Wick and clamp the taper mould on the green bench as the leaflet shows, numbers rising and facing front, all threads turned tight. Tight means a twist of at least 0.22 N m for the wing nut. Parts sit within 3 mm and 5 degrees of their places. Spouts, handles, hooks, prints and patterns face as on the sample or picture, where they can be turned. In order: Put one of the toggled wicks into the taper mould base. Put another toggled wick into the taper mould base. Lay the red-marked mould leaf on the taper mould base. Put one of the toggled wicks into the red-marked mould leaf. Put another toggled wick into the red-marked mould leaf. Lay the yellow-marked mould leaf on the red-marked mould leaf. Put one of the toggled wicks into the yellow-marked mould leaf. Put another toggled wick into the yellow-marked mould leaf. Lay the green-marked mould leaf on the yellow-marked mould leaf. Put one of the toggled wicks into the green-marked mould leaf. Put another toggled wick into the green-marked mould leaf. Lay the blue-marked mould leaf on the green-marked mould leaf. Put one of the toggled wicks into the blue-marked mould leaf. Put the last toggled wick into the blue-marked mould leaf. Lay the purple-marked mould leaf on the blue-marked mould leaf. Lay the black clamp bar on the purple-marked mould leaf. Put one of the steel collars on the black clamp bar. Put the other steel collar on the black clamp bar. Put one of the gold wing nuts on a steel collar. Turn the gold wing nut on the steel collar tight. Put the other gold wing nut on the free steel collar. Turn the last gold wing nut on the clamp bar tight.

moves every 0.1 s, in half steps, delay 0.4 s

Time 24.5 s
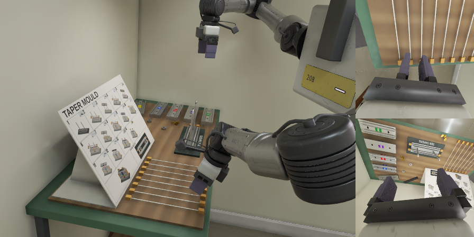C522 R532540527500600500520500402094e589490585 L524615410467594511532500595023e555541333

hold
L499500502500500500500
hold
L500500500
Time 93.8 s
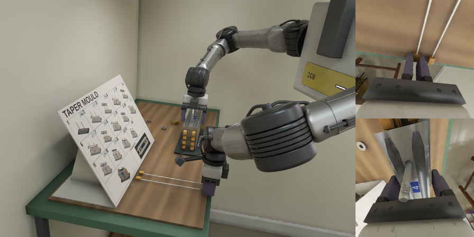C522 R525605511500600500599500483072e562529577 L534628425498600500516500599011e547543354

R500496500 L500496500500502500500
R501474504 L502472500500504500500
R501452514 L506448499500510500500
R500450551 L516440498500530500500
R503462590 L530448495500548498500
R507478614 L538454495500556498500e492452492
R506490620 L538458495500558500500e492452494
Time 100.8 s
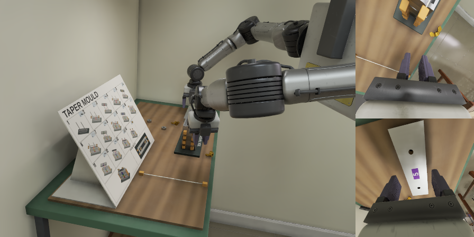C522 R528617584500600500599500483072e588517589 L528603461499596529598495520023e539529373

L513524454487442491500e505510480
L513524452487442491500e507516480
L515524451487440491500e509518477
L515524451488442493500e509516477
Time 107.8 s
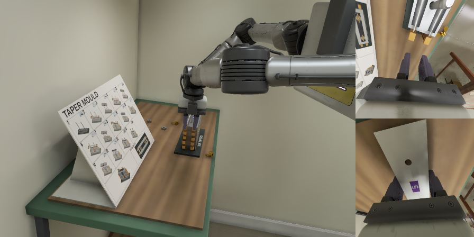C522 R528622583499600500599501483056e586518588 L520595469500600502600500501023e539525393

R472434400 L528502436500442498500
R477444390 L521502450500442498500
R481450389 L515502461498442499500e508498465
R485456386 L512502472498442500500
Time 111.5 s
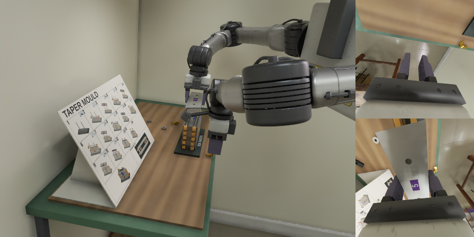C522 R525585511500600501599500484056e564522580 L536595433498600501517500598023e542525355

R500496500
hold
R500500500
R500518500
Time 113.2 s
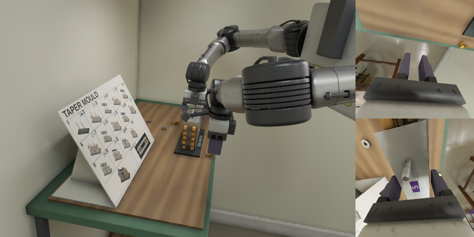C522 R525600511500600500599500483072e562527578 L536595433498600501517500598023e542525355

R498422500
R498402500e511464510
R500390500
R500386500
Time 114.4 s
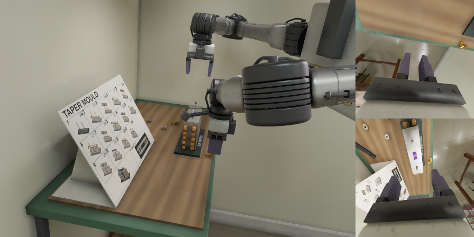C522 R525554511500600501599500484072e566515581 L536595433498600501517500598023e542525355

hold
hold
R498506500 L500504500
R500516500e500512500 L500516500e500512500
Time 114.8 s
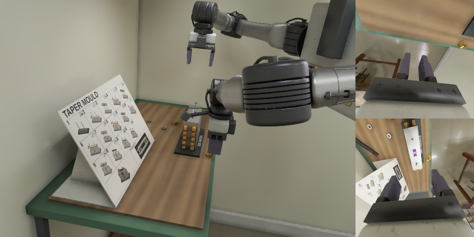C522 R525546511500600501599500484072e565513580 L536595433498600501517500598023e542525355

R500532500e500526500 L500532500e498526500
R502548500e500540500 L502546500e500544500
R500552500e500546500 L502552500e500550500
R500548500e500546500 L500548500e500546500
R500544500e500544500 L498546500e500544500
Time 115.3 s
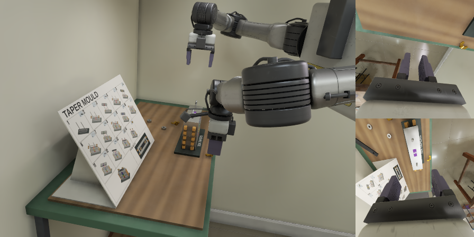C522 R525548511500600501599500484072e565514580 L536597433498600501517500598023e542526355

R500540500e500540500 L500540500e500542500
R500540500e500542500 L500540500e500542500
R500534500e498542499 L500534500e500536498
R500520500e498530499 L500518500e500522498
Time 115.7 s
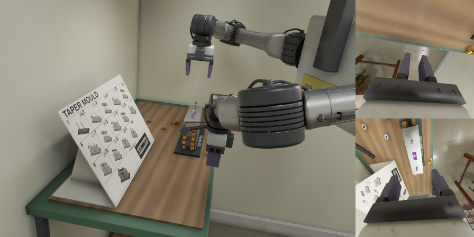C522 R525558511500600501599500483072e565523580 L536607433498600501517500598023e542535355

hold
hold
hold
hold
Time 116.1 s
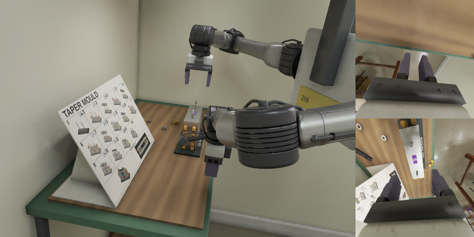C522 R525567511500600501599500483072e565532580 L536616433498600501517500598023e542544355

R498502500500498500470 L500502500
R481514507500494500500
R458528514500490500500
R433544522500484500500
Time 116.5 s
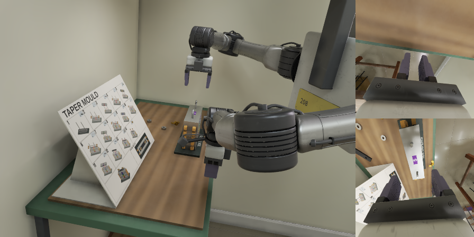C522 R525567511500600501599500483072e565534580 L536616433498600501517500598023e542545355

R418554528500480500500
R409560530500478500500
R405564531500478502500
R405564531500476502500
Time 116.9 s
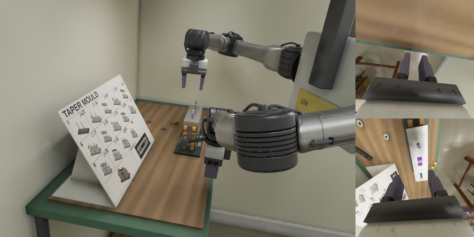C522 R519571513501600501599499489053e564535580 L536616433498600501517500598023e542545355

R405564533500476502500e458514471
R405564531500476502500
R403562532500476502500
R405564531498478500500
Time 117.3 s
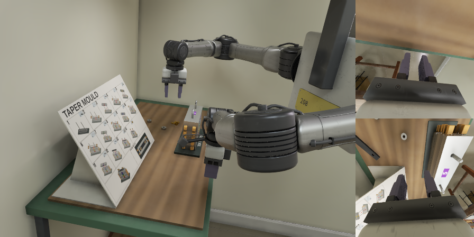C522 R499585519501600501600499505042e558538577 L536616433498600501517500598023e542545355

R405564531499478502500
R405562531500476502500
R407560531500476502500
R416554527500480502500
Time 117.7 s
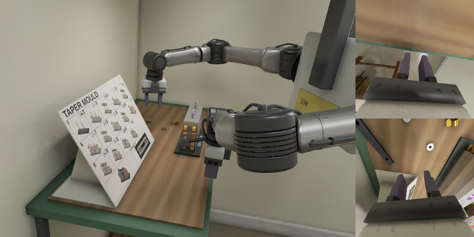C522 R479598526501600501597499522042e549542570 L536616433498600501517500598023e542545355

R429546521500484502500
R448534517500488502500
R465522510500492502500
R483510506500496502500
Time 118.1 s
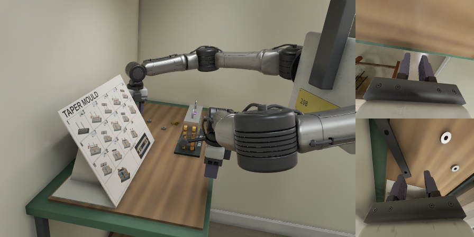C522 R460611533501600500592499538042e538549558 L536616433498600500517500598023e542545355

hold
R498500500
hold
hold
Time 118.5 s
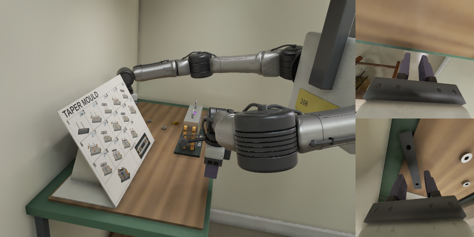C522 R450618536501600500589499546042e529554545 L536616433498600500517500598023e542545355

hold
hold
R500522502
R500544502
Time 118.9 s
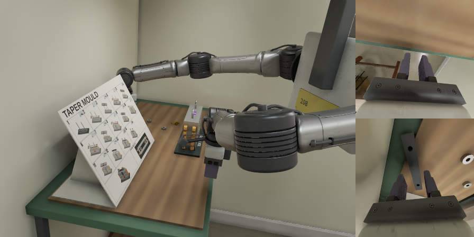C522 R450618536500600500589500546042e529554544 L536616433498600501517500598023e542545355

R501550498
R500540498500500500469
R498522500
hold
R500500500 L500500500
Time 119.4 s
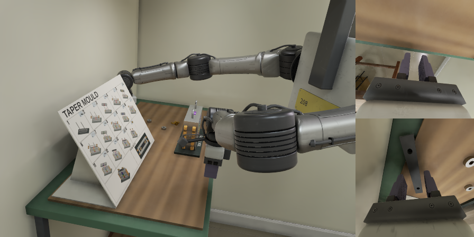C522 R450622537500600500589500546042e529556542 L536616433498600501517500598023e542545355

hold
hold
R502496500
R504476499e507480519
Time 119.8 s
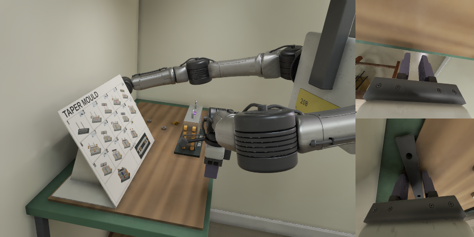C522 R449628536500600500589500546030e528559540 L536616433498600501517500598023e542545355

R510452498500502502500e511466538
R533436492500508502500
R563432487498514500500
R586434481498516499500
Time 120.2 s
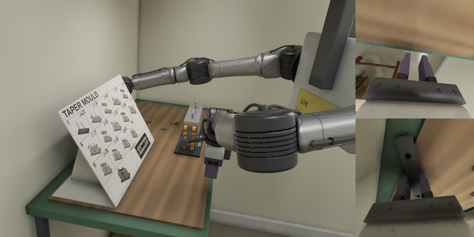C522 R450628536500600500589500546024e528559540 L536616433498600501517500598023e542545355

R595436477500518498500
R596436473500520498500
R598438472500522498500
R599438474500524498500
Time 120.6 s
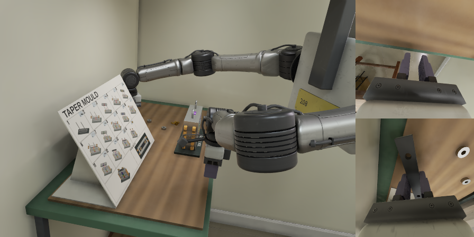C522 R457616534499600500591501541024e535552553 L536616433498600501517500598023e542545355

R599436474498526499500e554468545
R599436474498528500500
R595438475500532500500
R587444477500534498500
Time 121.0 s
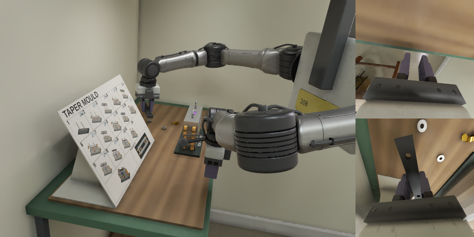C522 R477603529500600501596500527024e548545569 L536616433498600501517500598023e542545355

R573452480500534498500
R554464487500528498500
R533476492500520500500
R517486496500512500500
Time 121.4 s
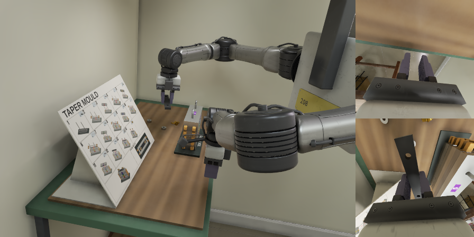C522 R498590524499600500600501506024e560540578 L536616433498600501517500598023e542545355

R509490496500506500500
hold
hold
hold
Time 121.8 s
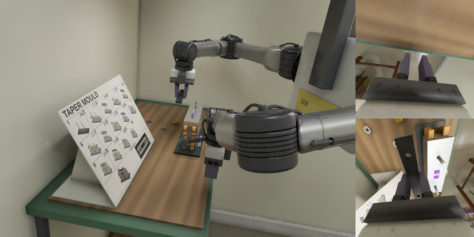C522 R511583521500600500599500486024e566537581 L536616433498600501517500598023e542545355

hold
hold
R516502488
R531504476500502498500
R541506465
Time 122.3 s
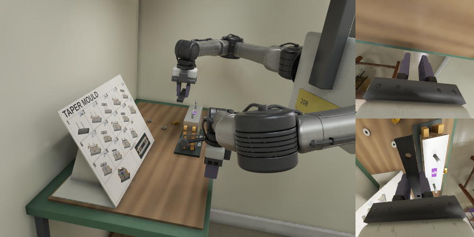C522 R512582520500600500599500484024e566537581 L536616433498600501517500598023e542545355

R542506463
R536504471
R526504479
R517502486
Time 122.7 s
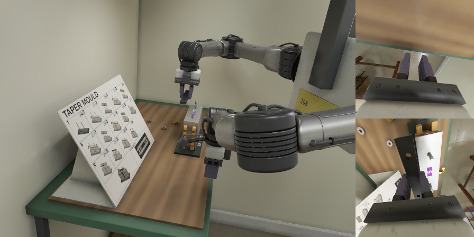C522 R516582517500600500598500483024e566537581 L536616433498600501517500598023e542545355

R512504489
R507506494
R502510500
R500512500
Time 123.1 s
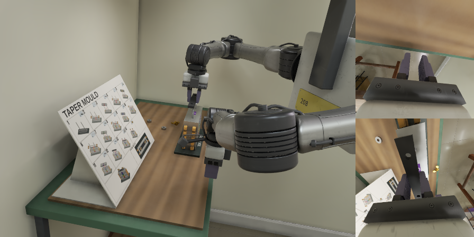C522 R523584511500600500598500483024e566538581 L536616433498600501517500598023e542545355

R498512500
hold
hold
hold
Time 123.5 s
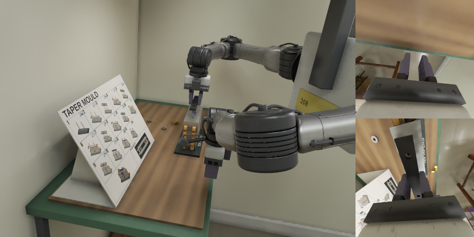C522 R525586510501600500598499483024e565539580 L536616433498600501517500598023e542545355

R500518502
R500536500
R500538500
R500528500500500500518
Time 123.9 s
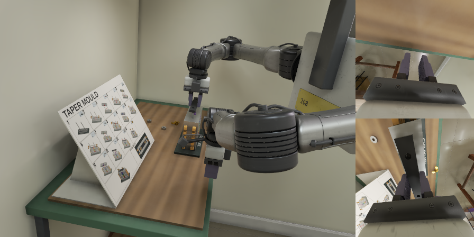C522 R524587510500600500598500483024e565539580 L536616433498600501517500598023e542545355

R500514500
hold
R500500500
hold
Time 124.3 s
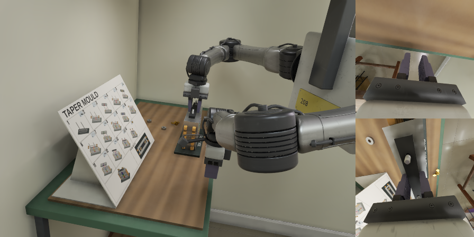C522 R524594510501600500598499483024e565541580 L536616433498600501517500598023e542545355

hold
hold
hold
R500496500
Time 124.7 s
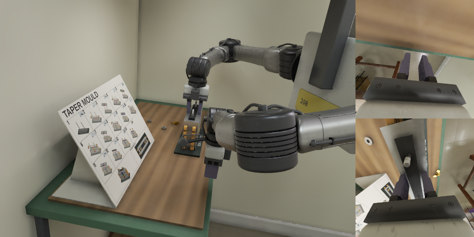C522 R524595510500600500598500483037e565541580 L536616433498600501517500598023e542545355

R498476500
R490456502500504500500
R457468508500518500500
R422494517500532500500e472494486
R410524534500542500500
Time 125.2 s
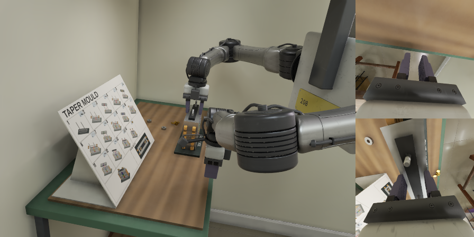C522 R524594510501600500598499483042e565541580 L536616433498600501517500598023e542545355

R412542552500546500493
R422554568500548500500
R426556576500550502500
R429556579500550502500
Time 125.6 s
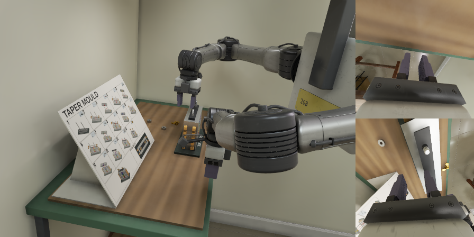C522 R513590512500600500594499467042e562540579 L536616433498600501517500598023e542545355

R431554581502548501500
R435554580502548501500
R439554579500546502500
R446548573500542502500
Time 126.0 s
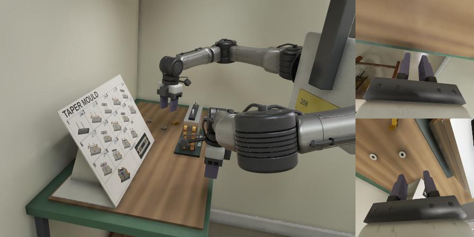C522 R496601527501600499577499436035e560542577 L536616433498600501517500598023e542545355

R453540563500536500500
R466530545500526500500
R477520530502518501500e483502488
R490512517
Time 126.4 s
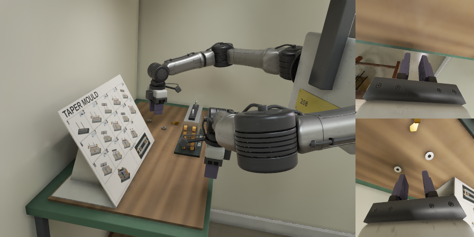C522 R483612543500600500551500414035e556546575 L536616433498600501517500598023e542545355

hold
R500502500500500500500
hold
hold
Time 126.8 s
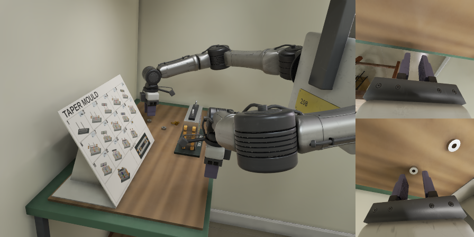C522 R476617552500600500535500406035e552548572 L536616433498600501517500598023e542545355

hold
R502522500
R502544500
R502548500
R502538500
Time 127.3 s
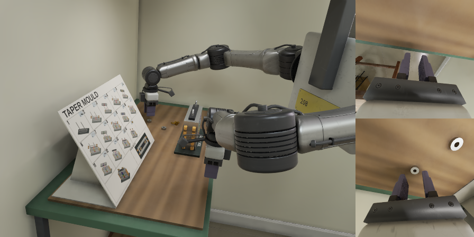C522 R476618552500600500534500406035e552548571 L536616433498600501517500598023e542545355

R500522500
R500508500
hold
R500500500498500500474
